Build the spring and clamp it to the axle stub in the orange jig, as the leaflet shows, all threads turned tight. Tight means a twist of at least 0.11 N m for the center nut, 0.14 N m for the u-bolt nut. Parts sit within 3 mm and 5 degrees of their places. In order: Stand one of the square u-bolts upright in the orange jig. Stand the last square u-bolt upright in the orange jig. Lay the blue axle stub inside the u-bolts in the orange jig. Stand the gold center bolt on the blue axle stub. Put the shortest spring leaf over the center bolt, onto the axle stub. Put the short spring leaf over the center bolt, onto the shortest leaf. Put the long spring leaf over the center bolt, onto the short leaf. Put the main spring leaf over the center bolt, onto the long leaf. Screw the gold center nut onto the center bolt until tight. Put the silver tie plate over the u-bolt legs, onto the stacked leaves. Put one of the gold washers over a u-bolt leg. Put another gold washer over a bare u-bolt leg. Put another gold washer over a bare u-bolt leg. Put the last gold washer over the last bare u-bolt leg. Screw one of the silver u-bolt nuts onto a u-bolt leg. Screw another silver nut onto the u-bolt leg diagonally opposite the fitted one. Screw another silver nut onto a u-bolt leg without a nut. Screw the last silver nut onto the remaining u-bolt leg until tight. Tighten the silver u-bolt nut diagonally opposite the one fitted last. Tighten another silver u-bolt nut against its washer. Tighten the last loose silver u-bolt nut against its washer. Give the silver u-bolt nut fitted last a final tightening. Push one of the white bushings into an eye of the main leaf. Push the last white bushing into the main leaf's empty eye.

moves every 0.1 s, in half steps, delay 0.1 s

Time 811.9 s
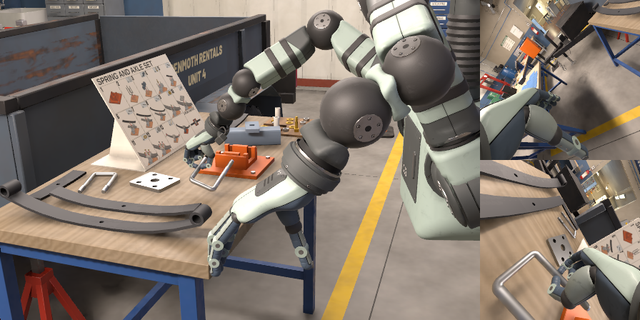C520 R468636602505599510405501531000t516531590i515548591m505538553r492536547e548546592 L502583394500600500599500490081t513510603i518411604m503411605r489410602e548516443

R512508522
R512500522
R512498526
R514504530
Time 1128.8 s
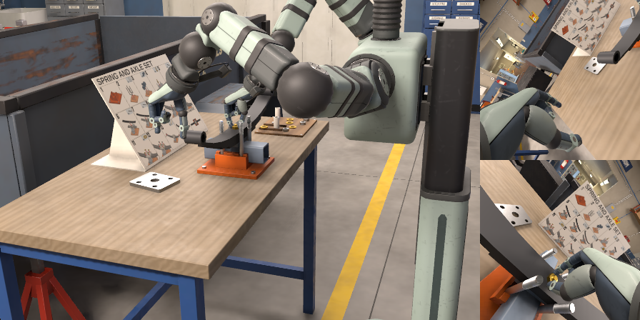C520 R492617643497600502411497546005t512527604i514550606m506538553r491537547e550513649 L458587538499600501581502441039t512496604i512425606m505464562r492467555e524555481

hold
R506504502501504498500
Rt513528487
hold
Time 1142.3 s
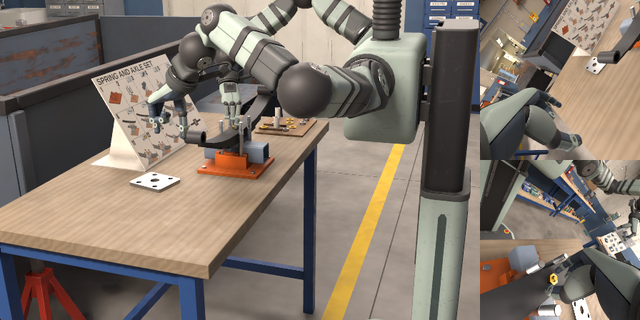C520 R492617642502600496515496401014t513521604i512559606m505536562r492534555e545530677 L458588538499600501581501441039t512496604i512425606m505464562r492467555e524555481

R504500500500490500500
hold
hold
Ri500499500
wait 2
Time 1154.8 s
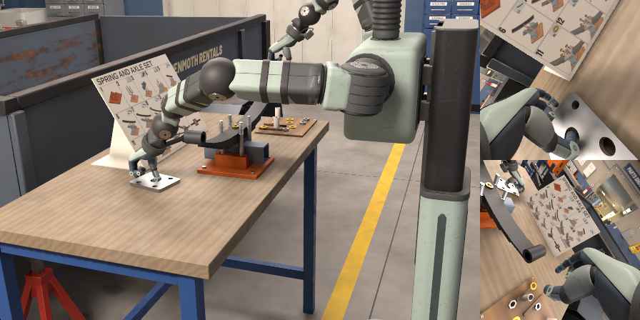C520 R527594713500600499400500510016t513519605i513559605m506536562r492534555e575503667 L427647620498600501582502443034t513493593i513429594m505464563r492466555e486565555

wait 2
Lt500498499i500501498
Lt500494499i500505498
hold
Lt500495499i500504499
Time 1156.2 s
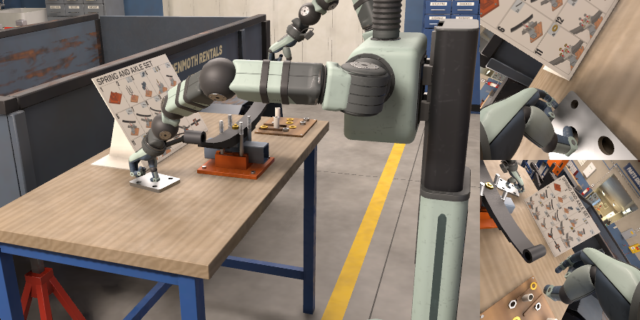C520 R527594713500600499400500510016t513519605i513559605m506536562r492534555e575504667 L427647620498600501582502443024t513486591i514435591m505463560r492466553e486565556

L503496499m500500497r500500498
L503490499t502480493r500500498
L501486498
L501480498m500500497r500500498
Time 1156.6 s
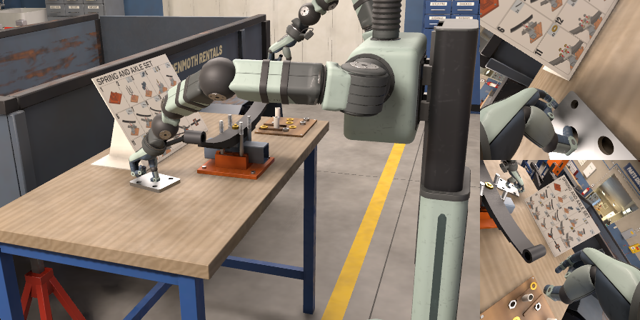C520 R526594714500600499400501510016t513519605i513559605m506536562r492534555e575504667 L428647620498600500582502443024t513485591i513435592m505463557r492466551e486565555

L501474498
L501468498
L503466499t501479492m501499498r500499498
L503474499
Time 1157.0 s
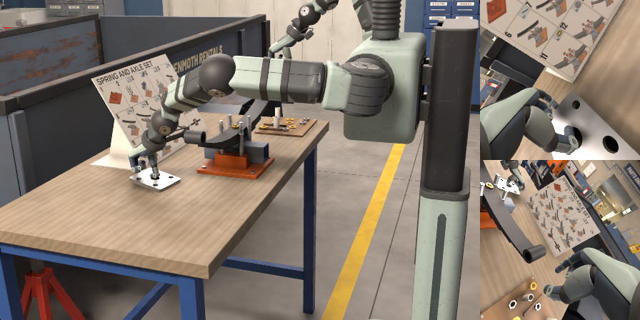C520 R527594713500600499400501510016t513519605i513559605m506536562r492534555e575503667 L428644620498600501582502443024t514486592i513436592m505463555r492466549e486562554

L500482500
L502498497t502487495i502511497r500499499
Li501506501
L502504497t499513506i498495507m499501509r500501508
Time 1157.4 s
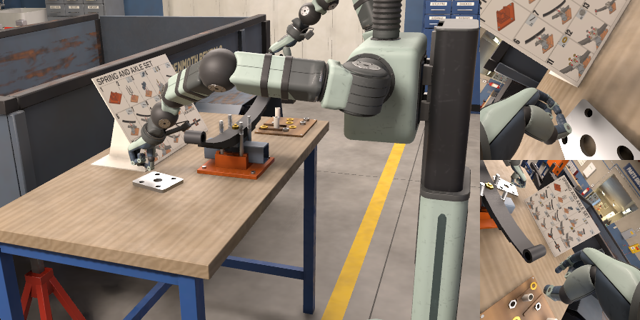C520 R527594713500600499400500510016t513519605i513559605m506536562r492534555e575503667 L428639620497600501582503443000t515466585i517454584m506462553r492465547e486560554

Lt499510505i498498506
Lt499506504i499500505
hold
Lt500497500i500505500
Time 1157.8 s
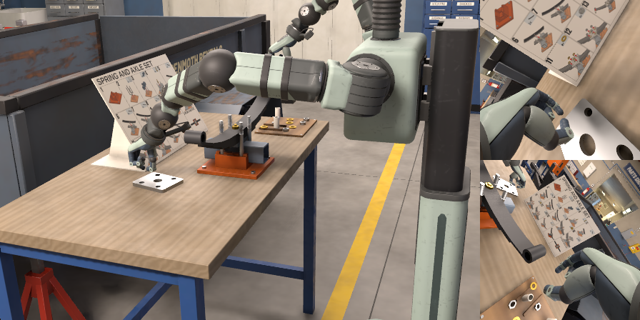C520 R527594713500600499400501510016t513519605i513559605m506536562r492534555e575504667 L428640620498600501582502443003t514474590i515452592m505464561r492466555e486561554

L501498498i500500499m500500501
L503496499t500502500i499492500
L506496499t500506500i499488499
L507494497t499509501i498487500
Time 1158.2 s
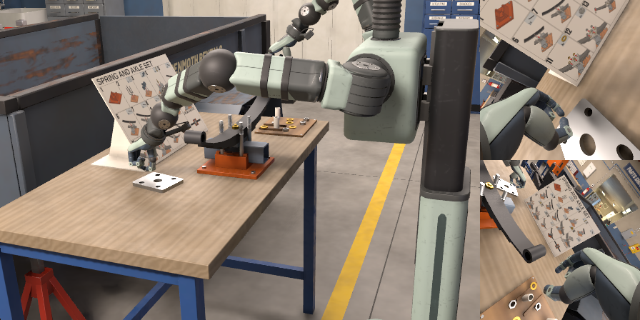C520 R527594713500600499400500510016t513519605i513559605m506536562r492534555e575503667 L428640620498600501582502443000t514471590i516455592m505464562r492466555e486560554

L508492495t499510500i498488500
L508492495t499511501i498489500
L509496497500498500500t499510500i499489500
L509500497t499510502i499490502
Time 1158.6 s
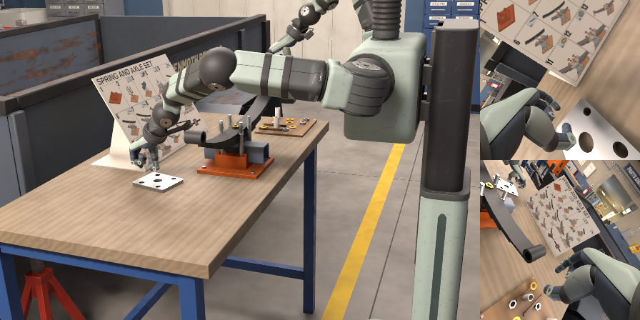C520 R527594713500600499400500510016t513519605i513559605m506536562r492534555e575503667 L429639619498600501582502443019t513482591i514438592m505464562r492466555e486559553

L507504497
L504506498t500505501
hold
L501502498t500501500
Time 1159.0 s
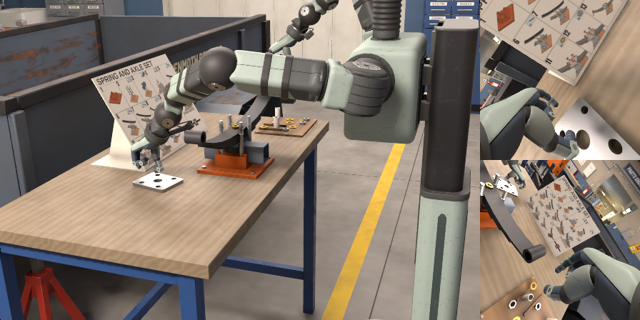C520 R527594713500600499400500510016t513519605i513559605m506536562r492534555e575503667 L430639619498600501583502444033t513492593i513428594m505464562r492466555e486559553

L501502498
hold
hold
hold
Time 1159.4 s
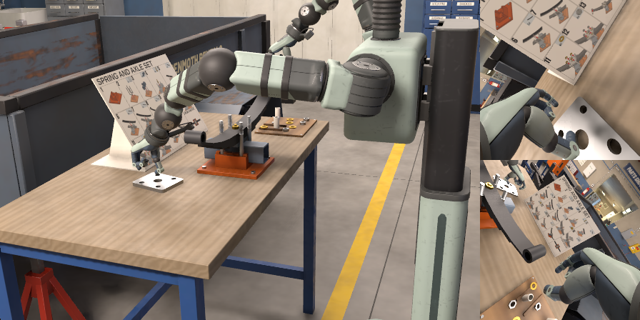C520 R527594713500600499400500510016t513519605i513559605m506536562r492534555e575504667 L430640619498600501583502444034t513493593i513428594m505464562r492466555e486560553

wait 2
L504510498
L504520498
L501526498
L500526500
L503520499
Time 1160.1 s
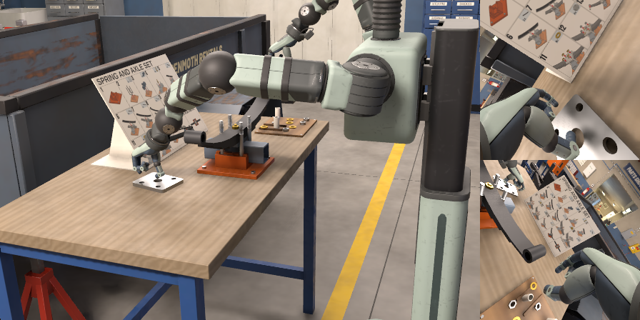C520 R527594713500600499400500510016t513519605i513559605m506536562r492534555e575503667 L430643619498600501583502444034t513493593i513428594m505464562r492466555e486562554

L502512497
L502506497
Lt502500500
hold
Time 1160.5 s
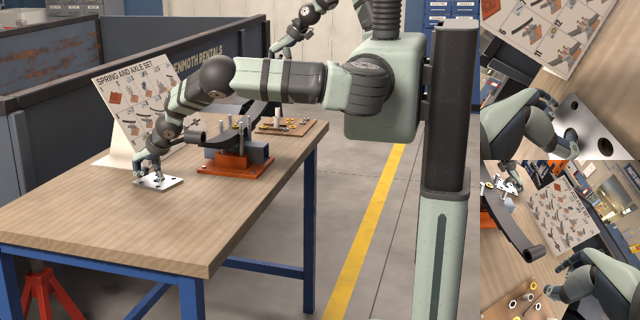C520 R527594713500600499400500510016t513519605i513559605m506536562r492534555e575503667 L430647619498600501583502444034t513493593i513428594m505464562r492466555e486564554

hold
Lt500496498i500504498
Lt500494498i501505498
hold
Li501503499
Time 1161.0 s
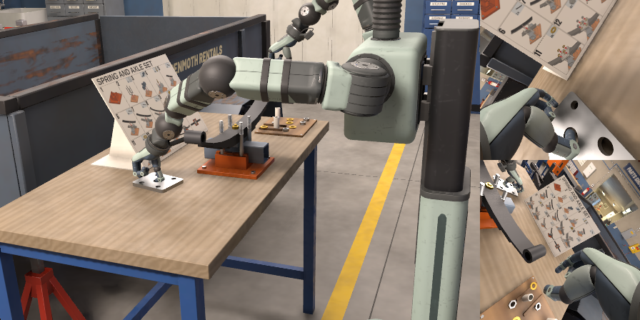C520 R527594713500600499400500510016t513519605i513559605m506536562r492534555e575504667 L430647619498600501583502444030t513490591i513431592m505464562r492466555e486564554

Lt500494500i500505500
Li499501500
Lt500497500
Lt500494498i501508497m500500499r500500499
Lt501486496i503516494m500500497r500500497
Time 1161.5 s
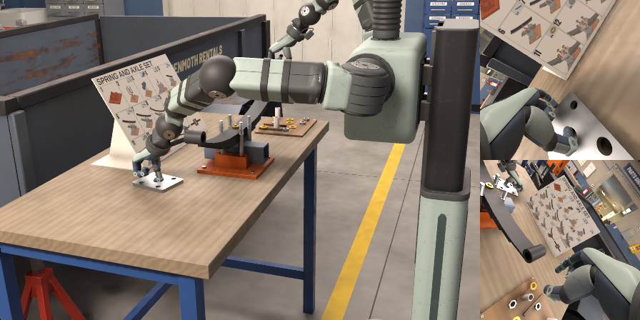C520 R527594713500600499400500510016t513519605i513559605m506536562r492534555e575504667 L430647619498600501583502444024t513486591i513434591m505464562r492466555e486564554

Lt502480494i504521491
Lm500500497
L503496499t502480494i503520492m500500497r500500498
L503492499r500500498
L501488498m500500497r500500498
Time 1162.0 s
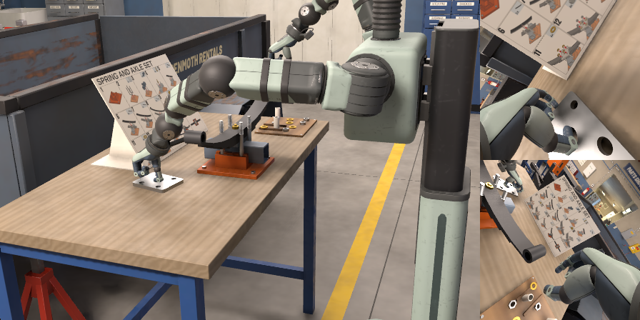C520 R527594713500600499400501510016t513519605i513559605m506536562r492534555e575504667 L430647619498600500583502444023t513485591i513435591m505464558r492466552e486564554

L501482498
L501478498m500500497r500500498
L501472498
L501468498
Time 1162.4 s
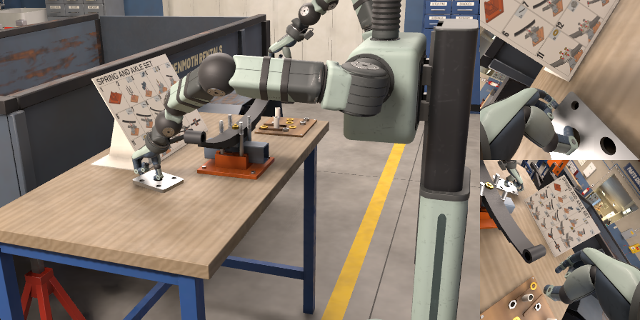C520 R527594713500600499400501510016t513519605i513559605m506536562r492534555e575503667 L430644619498600501583502444023t514486592i513436591m505463555r492466550e486562554

L503468499t501479491m500499498r500499498
L503478499
L501486498
L504502498t502489496i501509498r499499499
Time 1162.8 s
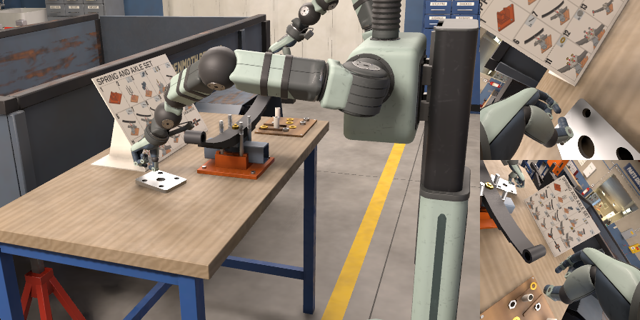C520 R527594713500600499400500510016t513519605i513559605m506536562r492534555e575503667 L430639619497600501583503444000t514468585i516452584m505463553r492465548e486559553

Lt502493500i501506502
L501502498500500500500t499513507i498495508m500501510r500502508
Lt500510505i499498506
Lt500505503i499500504
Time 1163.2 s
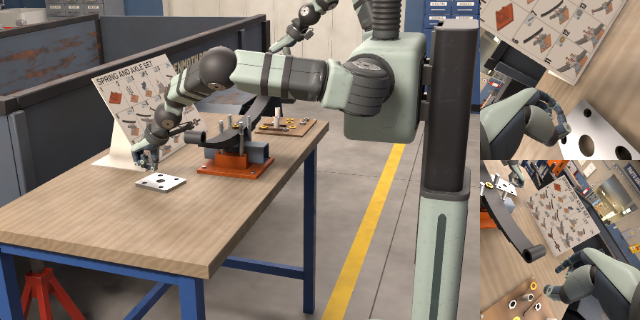C520 R527594713500600499400501510016t513519605i513559605m506536562r492534555e575504667 L430640619498600501583502444000t515469588i516454589m505464557r491466550e486559553

Lt500500501i500503501
Lt500497500i500505500
Lt500495500
L503498499t500501500i499493500
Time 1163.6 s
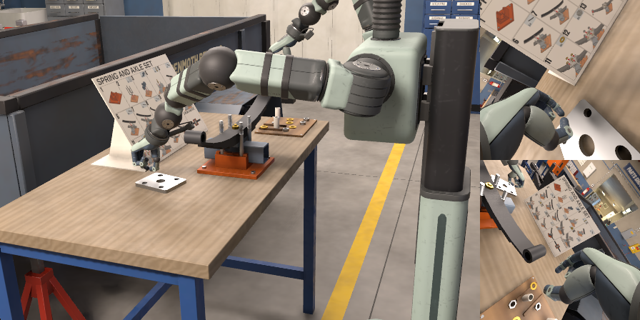C520 R527594713500600499400500510016t513519605i513559605m506536562r492534555e575503667 L430640619497600501583503444000t515471590i516456592m505464562r492467555e486559553

L504496498t500506500i499489500
L505494496t499511501i498486500
L506494494t499512500i498487500
L508494495500498500500t499511500i499488500
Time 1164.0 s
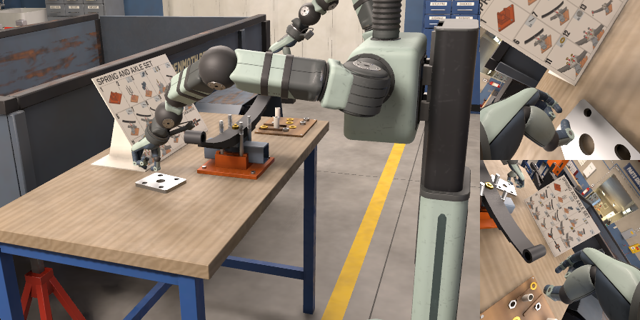C520 R527594713500600499400500510016t513519605i513559605m506536562r492534555e575503667 L430639619497600501583503444010t514477591i514444592m505464563r492467555e486559553

L508496495t499510500i499488499
L508500495t499511502i499490502
L507504497i499493502
L504504498
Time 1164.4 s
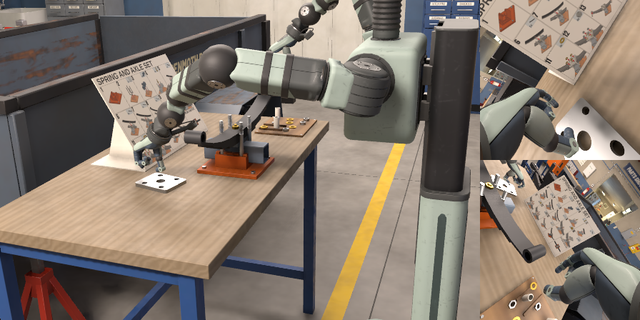C520 R527594713500600499400500510016t513519605i513559605m506536562r492534555e575503667 L432639618498600501583502444030t513490592i513431593m505464563r492467555e486558552

L502504497
hold
L501502498
L501502498
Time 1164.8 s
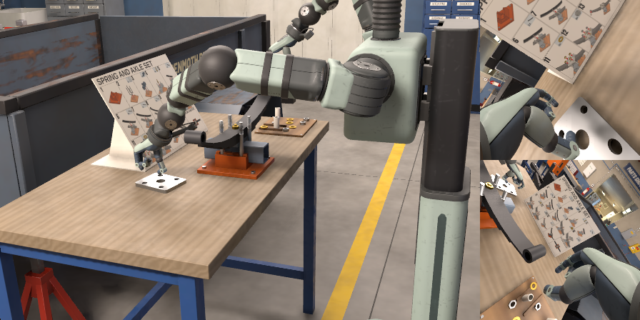C520 R527594713500600499400500510016t513519605i513559605m506536562r492534555e575504667 L432640618498600501583502444034t513493593i513428594m505464563r492467555e486558552

hold
hold
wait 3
L503508499
L504520498
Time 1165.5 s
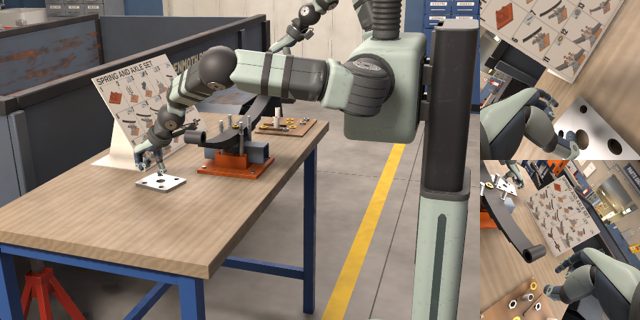C520 R527594713500600499400500510016t513519605i513559605m506536562r492534555e575503667 L432640618498600501583503444034t513493593i513428594m505464563r492467555e486559552

L504526498
L501524498
L501520498
L501514498
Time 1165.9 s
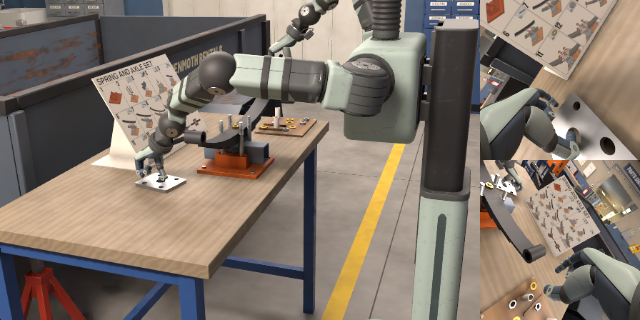C520 R527594713500600499400500510016t513519605i513559605m506536562r492534555e575504667 L432645618498600501583502444034t513493593i513428594m505464563r492467555e486561553

L503506499t501500500
hold
L504504498
hold
Lt500498499i500502498
Lt500494498i500505498
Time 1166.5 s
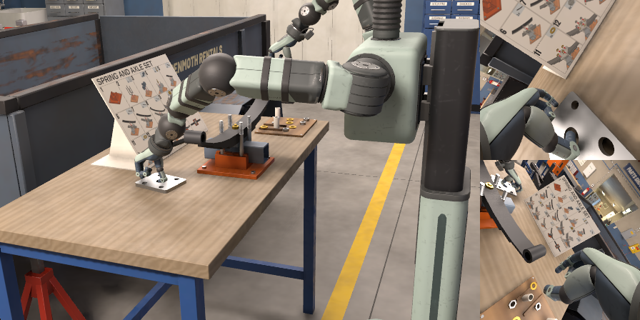C520 R527594713500600499400500510016t513519605i513559605m506536562r492534555e575504667 L432647618498600501583502444034t513493592i513428594m505464563r492467555e486562553

hold
Li501504499
Lt501496499i501504499
Lt501495500i500501500
hold
Lt501493499i501507498m500500499r500499499
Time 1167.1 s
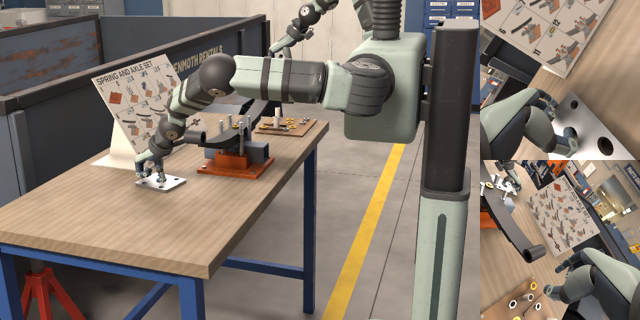C520 R527594713500600499400500510016t513519605i513559605m506536562r492534555e575504667 L432647618498600500583502444026t513487591i513433592m505464563r492467555e486563553

Lt501486497i502516495m500500497r500500498
Lt502480494i504521491r500500497
Lm500500497
L503498499i504520492m500500497r500500498
L503496499r500500498
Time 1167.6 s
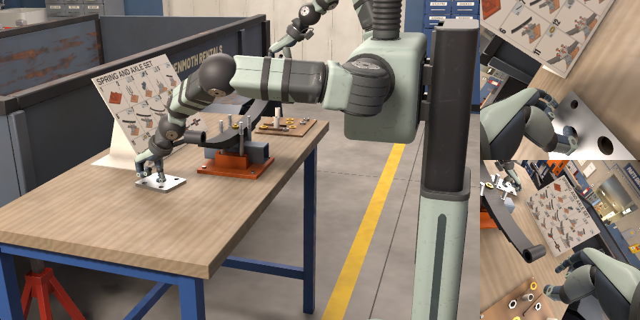C520 R527594713500600499400500510016t513519605i513559605m506536562r492534555e575504667 L432647618498600500583502445023t513485591i514435591m505463559r492466552e486563553

L503490499m500500497r500500498
L503486499
L501480498t502480492m500500497r500500498
L501474498
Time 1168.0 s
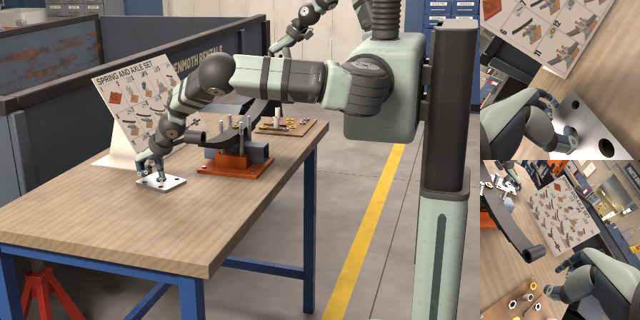C520 R526594714500600499400501510016t513519605i513559605m506536562r492534555e575504667 L432646618498600500583502444023t513485592i515435592m505463556r492466550e486562553

L501470498
L503470499m500499498r500499498
L502476501
L501484498
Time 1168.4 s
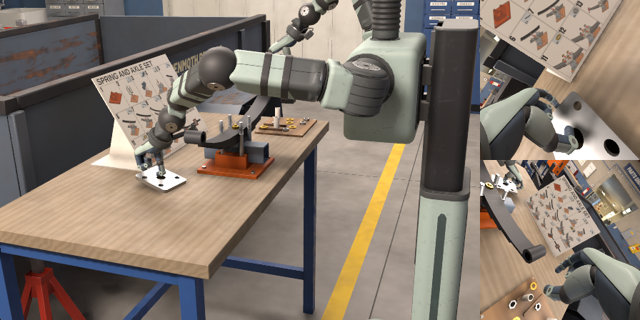C520 R527594713500600499400501510016t513519605i513559605m506536562r492534555e575503667 L432642618497600501583502444023t514486593i516436592m505463554r492466549e486559552

Lt501487495i501512496r500499499
Lt501492499i500506501
Lt499512507i498495508m500501510r500501508
L501500498t500509505i499498506
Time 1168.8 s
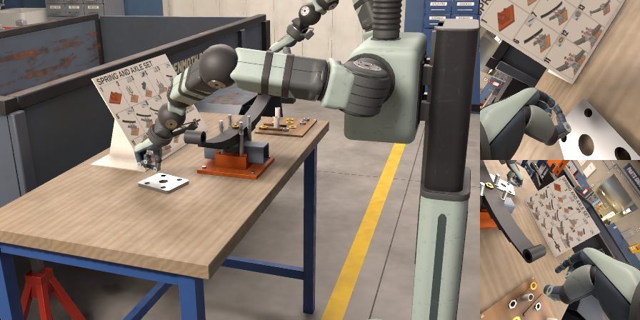C520 R527594713500600499400500510016t513519605i513559605m506536562r492534555e575503667 L432640618497600501583503444000t515465586i516455586m505462553r492465547e486558552

Lt499506503i499500504
Lt500500501i500503501
Lt500496500i501504500
Lt500495500i501504500
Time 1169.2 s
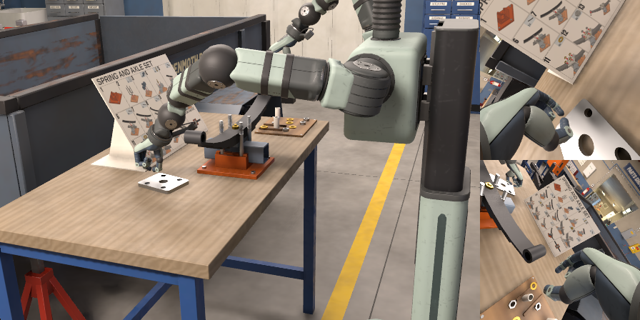C520 R527594713500600499400500510016t513519605i513559605m506536562r492534555e575504667 L432640618498600501583502444000t515472590i516454592m505464563r492466555e486558552

Lt500495500i500502500
Lt499503506i499493503m500498504r500500502
Lt499523513i497470509m499488522r499499513
Lt499550507i497448504m497458534r498475538
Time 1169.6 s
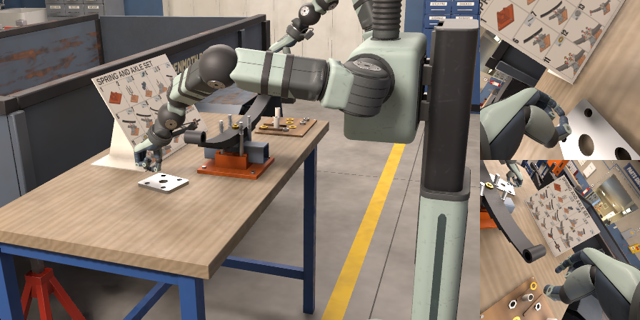C520 R527594713500600499400500510016t513519605i513559605m506536562r492534555e575504667 L432640618498600501583502444000t515468591i516456592m505463563r492466556e486558552

Lt498556495i499445495m497439526r497444538
Lt499540490i503466493m499440509r498429521
Lt499522487i502486495r500446500
Li504491495
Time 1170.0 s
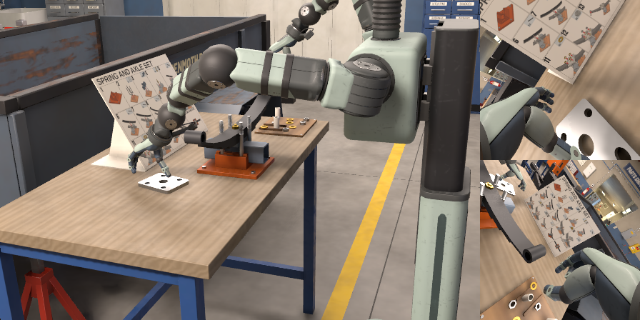C520 R527594713500600499400500510016t513519605i513559605m506536562r492534555e575503667 L432640618498600501583502444081t513525595i515397594m502402596r489409597e486558552

Lt500504496m501492496r501489494
L501494498t500498503i502500501m501500502r500500501
L504478498500502500500t500493507i501507506m500505505r500505505
L507460497500508500500t500489508i500511508m500510507r500510508
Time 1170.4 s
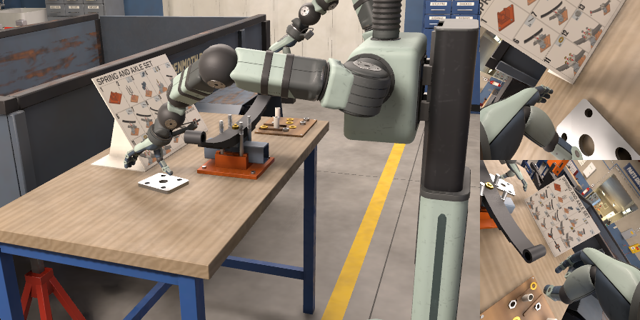C520 R527594713500600499400500510016t513519605i513559605m506536562r492534555e575504667 L432640618498600501583502444081t513531590i518391590m503392592r490393590e486558552

L516448498500528500500t500489507i500508506m500506504r500504503
L523448498500548500500i500505503m500505503r500505503
L531460496500566500500t500498502i499500500m500499500
L537474498500576500500t500499499i500505502m500503501
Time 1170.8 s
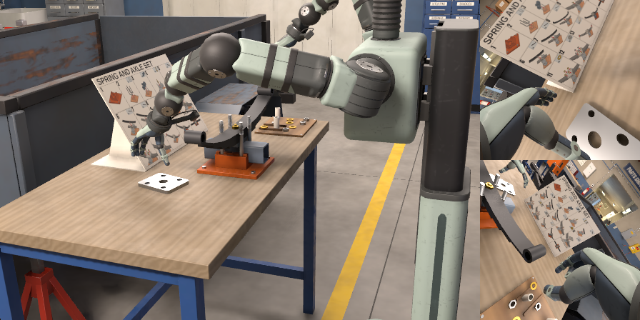C520 R527594713500600499400500510016t513519605i513559605m506536562r492534555e575503667 L435629618498600501566502425081t513518599i518402599m503401599r490401597e488551547

L540488497500580500500t500505496i500501501m500501501
L540494497500582500500t500502499i500502502m500503503
L538498496501582498500t500498502i500499500m500499500
L539500499501582498500t500486505i500506502m500503500
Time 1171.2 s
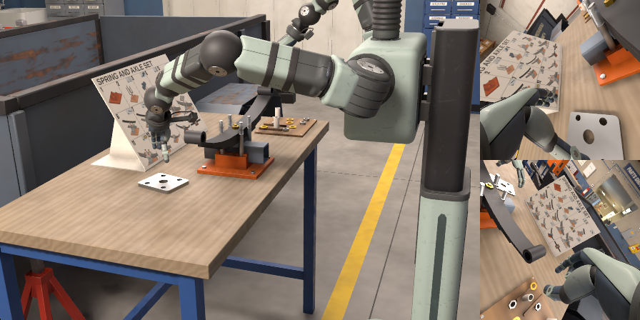C520 R527594713500600499400500510016t513519605i513559605m506536562r492534555e575504667 L443627618498600501513502401081t513521598i518403600m503402601r490403598e488549543

L539502499500580500500t500499500i500501500m500501500
L537502498500574500500t500499500i500501501
L533508497500564500500t500494502i500504502m500503502
L525514497500550500500t500483505i500510504m500506502
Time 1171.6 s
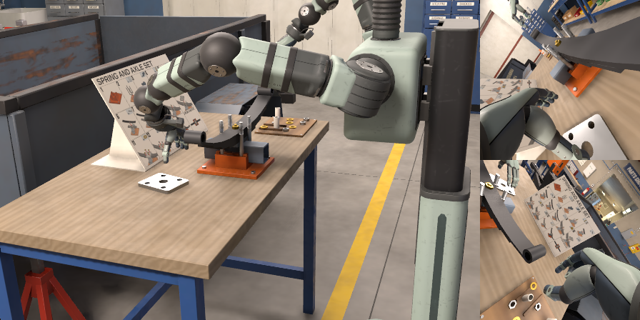C520 R527594713500600499400500510016t513519605i513559605m506536562r492534555e575504667 L451627618499600502458502409081t513516600i518405601m503403601r490403598e488551550

L516520498498530499500t500501500i500500499m500500501
L508520498498514499500t500509497i500494497m500498499
L504514498500504500500t500512496i500492497m500496499
hold
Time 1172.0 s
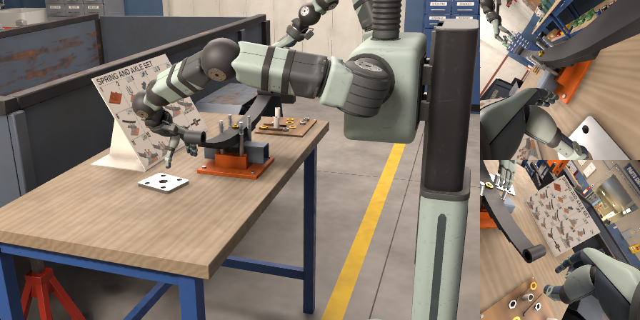C520 R527594713500600499400500510016t513519605i513559605m506536562r492534555e575503667 L453632618500600501440501420081t512514601i518406601m503404602r490403598e488555556

hold
hold
B501501500
B508507501
B517516503
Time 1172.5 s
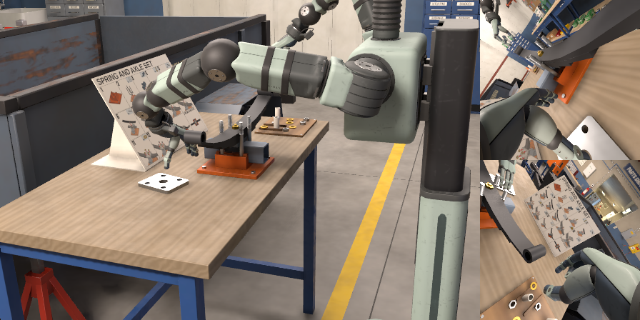C520 R527594713500600499400500510016t513519605i513559605m506536562r492534555e575503667 L453632618499600502441501420081t512517600i518404600m503403601r490403598e487555556

B523522504
B520520503
B511511502
hold
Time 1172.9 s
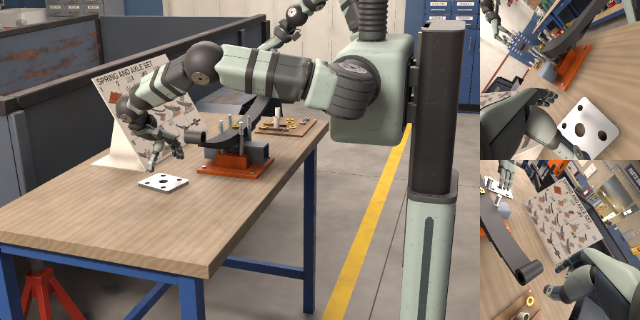C520 R516594709500600499400501509016t513519605i513559605m506536562r492534555e564504662 L444632613500600502441501419081t512517600i518404600m503403601r490403598e478556551

hold
hold
hold
hold
